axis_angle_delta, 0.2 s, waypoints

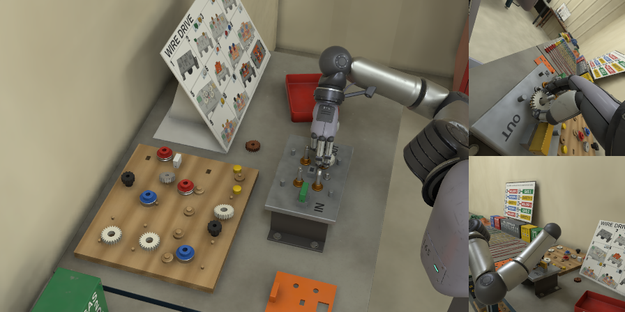R 220 -337 112, 3 10 -99, 42 90 11, 32, tips 13 17 104, 20 62 105, 5 61 105, -8 36 47. Base. Camera 575 604 1075, -12 -71 -70, -99 16 1

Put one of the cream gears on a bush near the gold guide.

position: 0.0 0.2 -0.2; rotation: -0.94 0.33 -0.06 0.5; gripper: 1.7; thumb: 0.1 1.4 -0.3; index: -0.1 -0.8 -0.2; middle: 0.0 -0.6 -0.2; ring: 0.0 -0.1 0.1
base: 0.0 0.0 0.0
